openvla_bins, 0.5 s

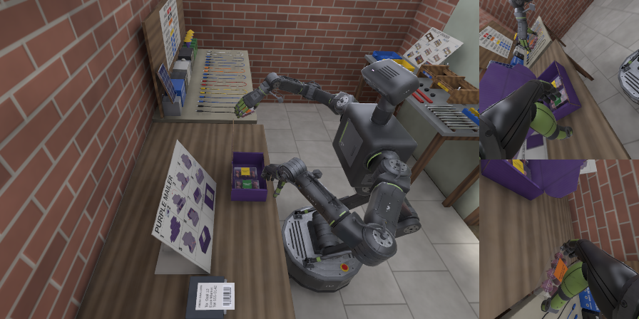R 36 -262 1400, -35 43 83, -72 43 -54, 96, tips 15 -18 119, 21 108 121, 4 105 126, -12 105 122, -28 102 103. L 134 105 1006, -21 73 65, 10 68 -73, 69, tips 15 -5 125, 21 -88 126, 4 -88 126, -13 -89 122, -27 -87 110. Base. Camera 905, 4 -73 -68

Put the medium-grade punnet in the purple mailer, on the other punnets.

127 128 130 128 128 128 251 128 128 128 128 128 128 128 128 128 128 128 128 128 128 128 127 127 129 128 128 128 182 128 128 128 128 128 128 128 128 128 128 128 128 128 128 128 126 132 126
